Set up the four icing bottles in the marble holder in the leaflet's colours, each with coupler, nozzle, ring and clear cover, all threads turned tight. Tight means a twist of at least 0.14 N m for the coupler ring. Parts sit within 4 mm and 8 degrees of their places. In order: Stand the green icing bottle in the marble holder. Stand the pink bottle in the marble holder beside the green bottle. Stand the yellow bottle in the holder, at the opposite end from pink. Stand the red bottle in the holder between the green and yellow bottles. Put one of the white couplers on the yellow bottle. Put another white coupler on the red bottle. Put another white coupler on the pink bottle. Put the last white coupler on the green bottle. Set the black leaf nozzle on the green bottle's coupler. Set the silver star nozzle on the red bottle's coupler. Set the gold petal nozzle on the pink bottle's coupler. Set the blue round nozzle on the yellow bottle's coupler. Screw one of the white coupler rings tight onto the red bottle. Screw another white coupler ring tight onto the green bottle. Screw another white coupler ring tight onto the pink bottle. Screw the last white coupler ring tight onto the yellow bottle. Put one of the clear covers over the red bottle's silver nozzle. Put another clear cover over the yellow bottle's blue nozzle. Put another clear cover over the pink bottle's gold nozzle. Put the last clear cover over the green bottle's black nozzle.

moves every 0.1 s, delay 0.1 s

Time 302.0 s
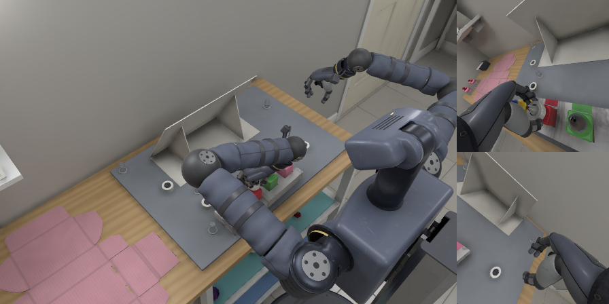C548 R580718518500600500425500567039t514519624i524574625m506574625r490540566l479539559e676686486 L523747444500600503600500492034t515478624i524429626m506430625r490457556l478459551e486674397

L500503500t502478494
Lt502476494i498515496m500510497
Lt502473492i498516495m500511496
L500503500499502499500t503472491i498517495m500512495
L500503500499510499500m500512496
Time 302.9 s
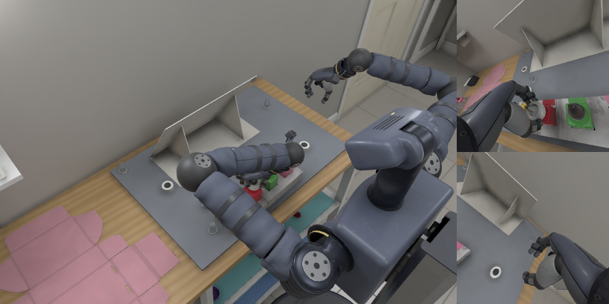C548 R580718518500600500425500567039t514519624i524574625m506574625r490540566l479539559e676686486 L523747444500600502593500463033t515478624i524430625m506431624r490457556l478459551e482673392

L500502501501554500500
L501502501501554500500e476504452
L501502501500552500500
L501502500501546500500e489498466
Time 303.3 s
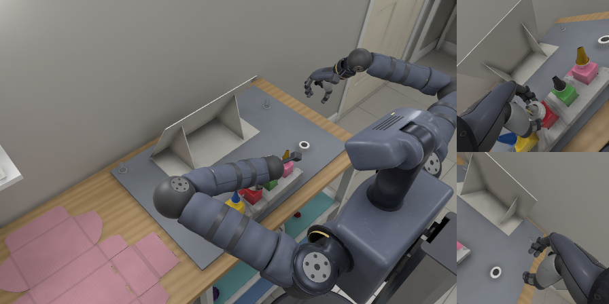C548 R580718518500600500425500567039t514519624i524574625m506574625r490540566l479539559e676686486 L523748444502600501539500408033t515479624i524430625m506431624r490457556l478459551e471672373

L501502500501540499500e497490478
L501502500500536499500
L501502501501532499500
L500501501501529500500e496508497
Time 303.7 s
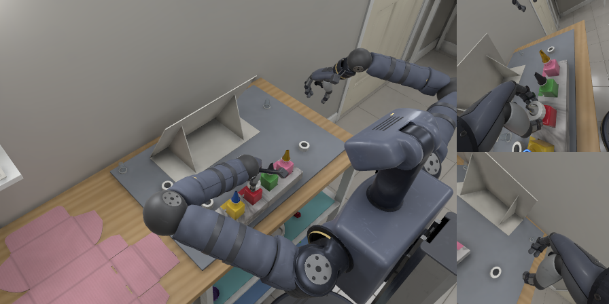C548 R580718518500600500425500567039t514519624i524574625m506574625r490540566l479539559e676686486 L523748444502600499478499403033t515478624i524430625m506431624r490457556l478459551e469669363

L500501501501527500500e490527497
L500502501501528499500e488543498
L500502500500533499500e490554503
L500502500500539500500e495556511
